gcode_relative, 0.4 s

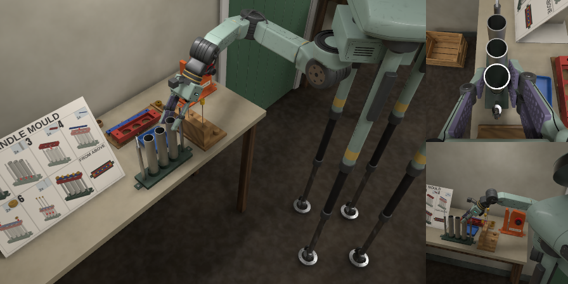R 725 192 186, 39 49 -78, 78 -62 0, 32. Base. Camera 525 1042 1003, 5 -69 -73, -100 -8 1

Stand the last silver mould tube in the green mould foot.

G91 G1 X-1.5 Y1.2 Z-9.2 A0.0 B0.0 C0.0 S22.1
